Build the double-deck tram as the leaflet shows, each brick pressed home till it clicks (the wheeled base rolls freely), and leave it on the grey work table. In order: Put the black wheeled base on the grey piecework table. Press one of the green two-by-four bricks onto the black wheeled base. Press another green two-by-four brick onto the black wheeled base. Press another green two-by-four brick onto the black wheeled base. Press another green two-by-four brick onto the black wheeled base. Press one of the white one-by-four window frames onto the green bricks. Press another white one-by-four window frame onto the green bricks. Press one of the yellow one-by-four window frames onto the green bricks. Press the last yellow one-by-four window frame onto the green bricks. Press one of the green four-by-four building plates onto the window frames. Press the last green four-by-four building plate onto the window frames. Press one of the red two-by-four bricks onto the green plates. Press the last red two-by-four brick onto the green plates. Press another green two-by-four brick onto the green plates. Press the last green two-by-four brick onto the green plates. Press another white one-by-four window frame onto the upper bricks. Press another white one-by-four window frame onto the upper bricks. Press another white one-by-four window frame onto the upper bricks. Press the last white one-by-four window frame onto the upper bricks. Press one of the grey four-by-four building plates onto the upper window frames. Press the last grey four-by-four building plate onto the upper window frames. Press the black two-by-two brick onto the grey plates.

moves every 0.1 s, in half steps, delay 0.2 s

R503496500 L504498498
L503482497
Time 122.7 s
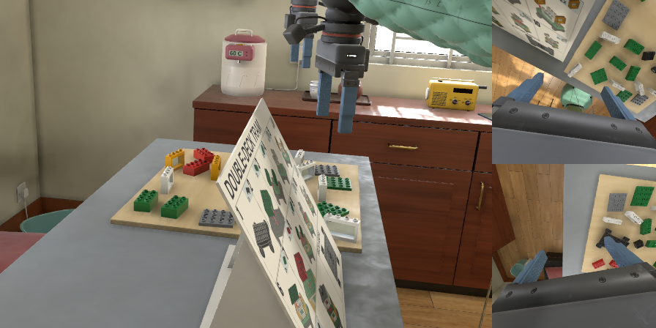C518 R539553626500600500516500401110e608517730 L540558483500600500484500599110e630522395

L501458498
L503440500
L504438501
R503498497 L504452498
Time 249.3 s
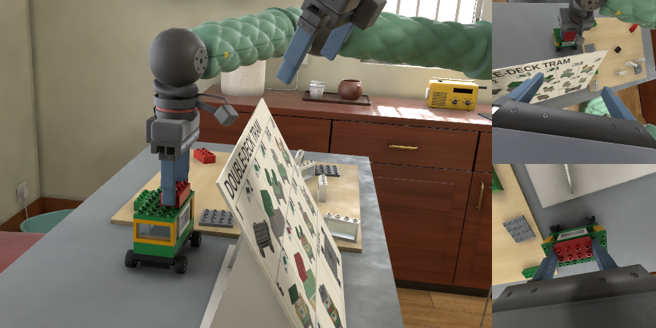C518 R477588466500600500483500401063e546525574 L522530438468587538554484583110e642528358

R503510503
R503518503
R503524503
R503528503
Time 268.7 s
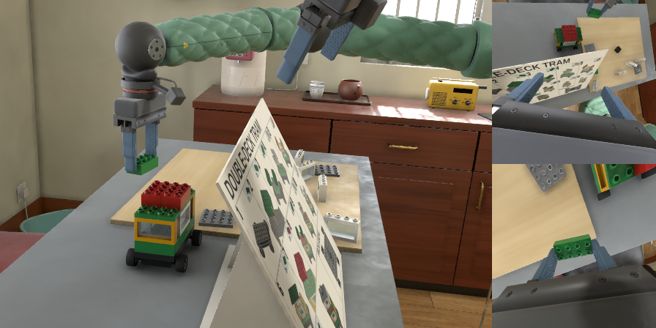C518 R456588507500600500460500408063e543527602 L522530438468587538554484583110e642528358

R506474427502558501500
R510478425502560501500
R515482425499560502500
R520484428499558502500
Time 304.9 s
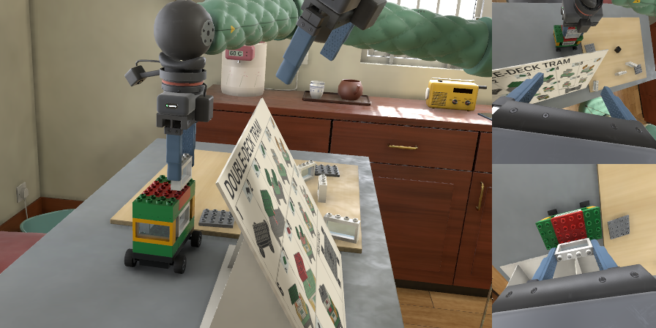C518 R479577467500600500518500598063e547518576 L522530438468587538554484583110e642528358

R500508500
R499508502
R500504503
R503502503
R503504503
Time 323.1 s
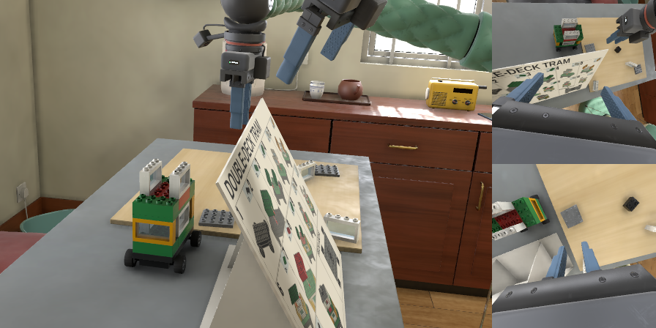C518 R505565500499600500528501596029e548506620 L522530438468587538554484583110e642528358

R631502457500510497500
R620514451501510498500
R600546458501508498500
R582582466498508499500
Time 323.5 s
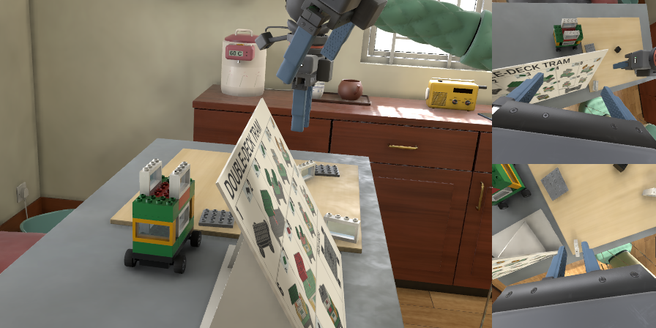C518 R531565496499600500534501594029e550501621 L522530438468587538554484583110e642528358

R554610482498508499500
R530620491e483564468
R513606497500502500500
R506580499
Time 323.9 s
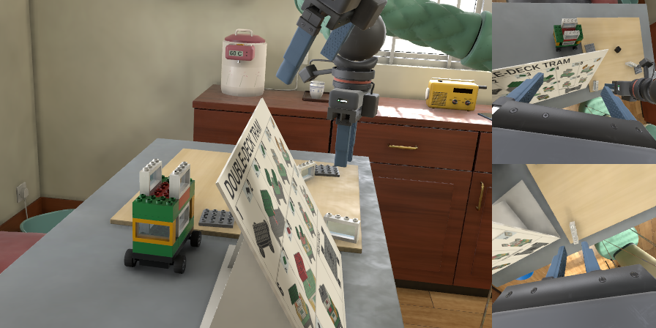C518 R548580488500600500540500592029e547506614 L522530438468587538554484583110e641528358

R503544503
R503520503
R502502501
hold
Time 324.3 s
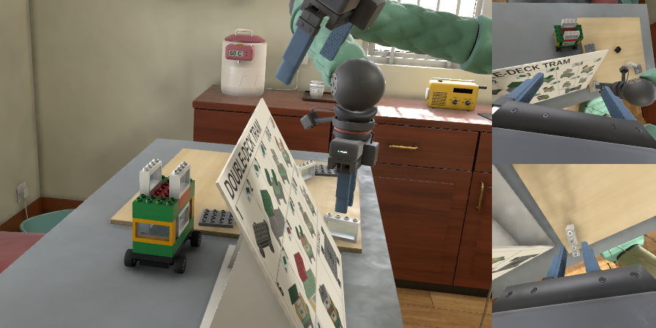C518 R549598487500600500540500592029e545515611 L522530438468587538554484583110e641528358

R500498503
hold
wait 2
R500510503
R500522503
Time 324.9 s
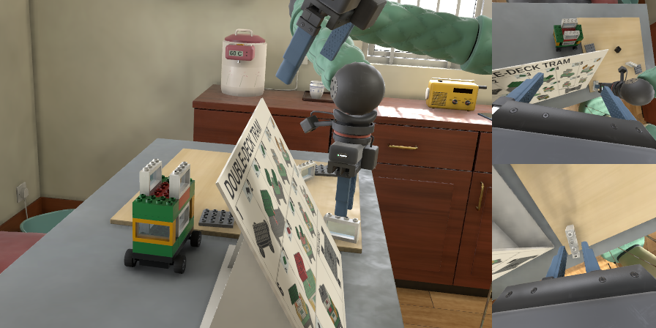C518 R549599487500600500540500592029e545516611 L522530438468587538554484583110e641528358

R500528503
R502524501
R502520501
R503514503
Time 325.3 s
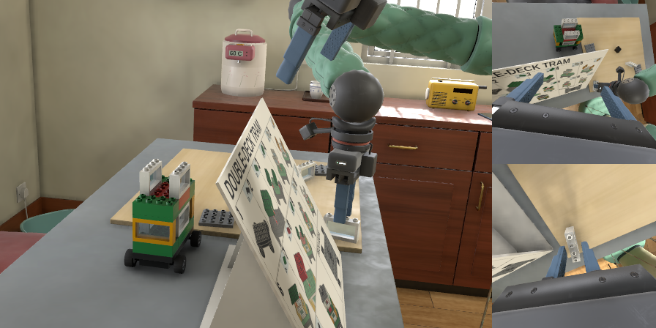C518 R549603487500600500540500592029e545518610 L522530438468587538554484583110e641528358

hold
hold
hold
R502498501500500500471
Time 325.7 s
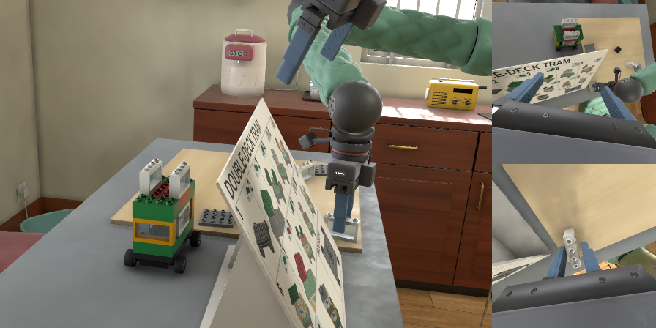C518 R549607487500600500540500592029e544520610 L522530438468587538554484583110e641528358

hold
R502500501
hold
hold
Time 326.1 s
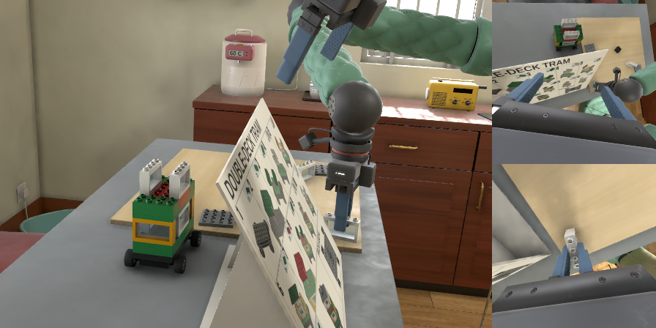C518 R549607487500600500540500592015e544520610 L522530438468587538554484583110e641528358

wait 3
R500484503
R500466503
R500440503
R500420503e506464499
R496396505e509452502
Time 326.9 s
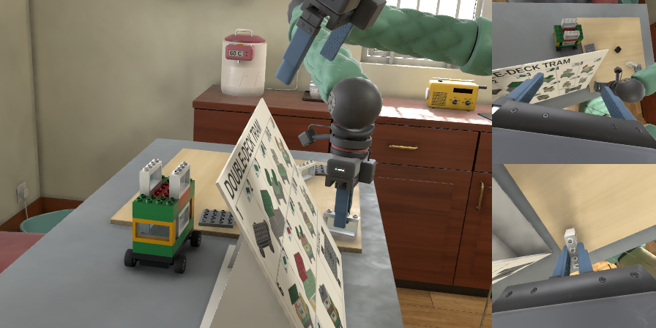C518 R549604487500600500540500592015e545519610 L522530438468587538554484583110e641528358

R491386505500498500500e510452503
R476378507500496500500e511456509
R463382511500494500500e511460509
R443398516500494500500e508472509
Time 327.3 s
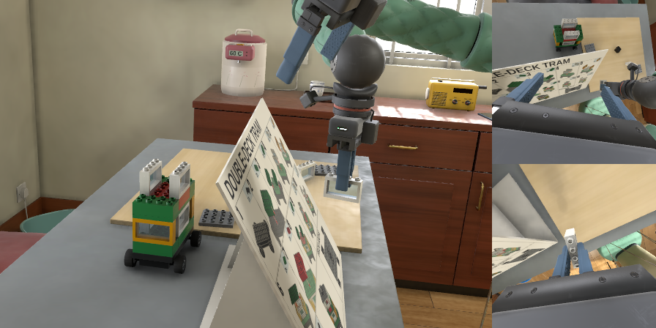C518 R548585488500600500540500592015e547508613 L522530438468587538554484583110e642528358

R425424519500494500500e505484507
R405444521500492500500
R392462518500492500500
R381480509500492500500
